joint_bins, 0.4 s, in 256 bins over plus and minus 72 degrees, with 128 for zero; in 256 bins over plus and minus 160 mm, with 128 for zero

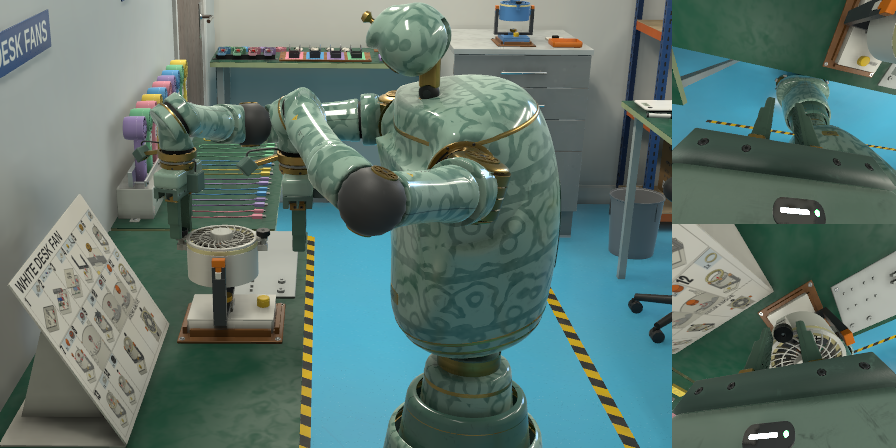R joints 97 13 -72 78 132 -134 -41, 556 -51 188, 0 0 -100, -45 -89 0, 33. L joints 116 50 -81 131 152 -122 115, 367 184 242, -1 -1 -100, -18 -98 1, 26. Torso joints 247. Base. Camera 577 1683 807, -17 -93 -33, -98 17 1

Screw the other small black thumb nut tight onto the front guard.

123 127 135 129 128 119 93 78 128 128 128 128 128 128 128 61 128 128 128 128
